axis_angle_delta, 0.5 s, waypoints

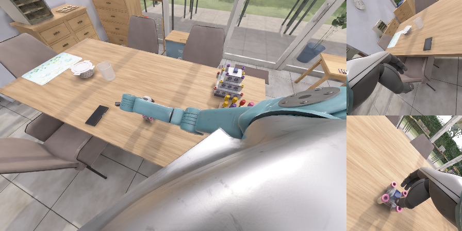R 525 -143 96, 0 0 -100, 52 -85 0, 37, tips 15 21 124, 21 73 125, 4 73 125. L 419 401 319, 0 0 -100, -99 10 0, 41, tips 15 -19 124, 21 -75 126, 4 -75 125. Base. Head -34 57. Camera 100 -39 671, 45 -31 -84, -57 -82 0

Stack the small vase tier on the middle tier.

right position: -0.1 -0.2 -2.5; gripper: 3.7; thumb: 0.0 0.0 0.0; index: 0.0 0.0 0.0; middle: 0.0 0.0 0.0
left gripper: 4.2; thumb: 0.0 0.0 0.0; index: 0.0 -0.1 0.0; middle: 0.0 -0.1 0.0
head: 0.1 0.0
